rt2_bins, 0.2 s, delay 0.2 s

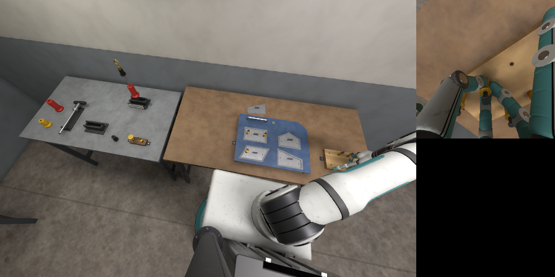R 431 -518 43, 0 0 -100, 100 4 0, 6, tips 0 -10 145, 105 -34 136, 7 8 146, -7 10 146, -107 -35 134. Base. Camera 3 197 923, 43 10 -90, 22 -98 0

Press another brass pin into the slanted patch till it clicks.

0 127 132 146 128 128 128 219 128 128 128 127 128 128 128 128 129 128 128 128 131 129 130 128 128 128
